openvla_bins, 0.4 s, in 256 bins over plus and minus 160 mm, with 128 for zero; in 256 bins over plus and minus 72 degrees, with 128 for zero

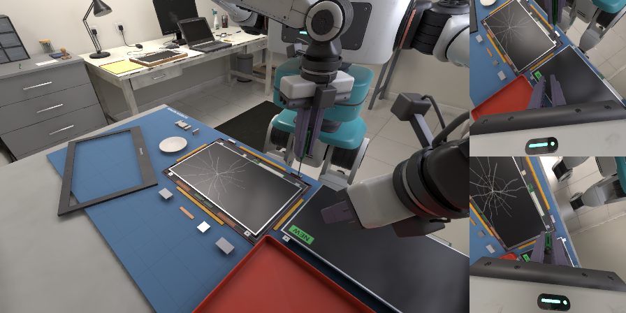R 157 -17 537, 2 79 61, 97 -16 18, 13. L 171 97 399, -15 38 91, 95 -20 23, 14. Base. Camera 443, -2 -79 -61

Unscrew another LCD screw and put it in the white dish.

129 132 130 128 130 129 0 132 130 124 127 130 128 28 128 128 128
